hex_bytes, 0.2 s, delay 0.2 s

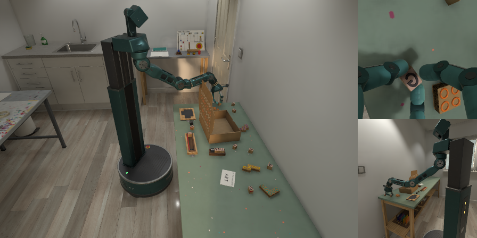R 345 884 1586, 25 86 -44, -60 -22 -77, 20, tips 0 -21 152, 10 6 148, -19 11 152. Base. Camera 929, 0 55 83, 100 1 0

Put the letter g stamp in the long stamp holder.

86497C69A79885D943F6B800800800800800800800800800800800800
